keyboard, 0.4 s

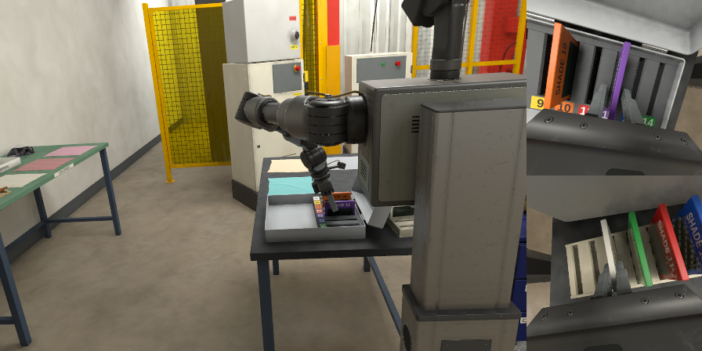R 508 585 1369, -57 82 -5, -8 0 100, 9. L 227 587 1388, 34 94 -2, -4 0 -100, 28. Base. Camera 662, -2 31 95, 100 6 0

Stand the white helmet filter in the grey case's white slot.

R> a1 r15 x3 L> a6 r31 s2
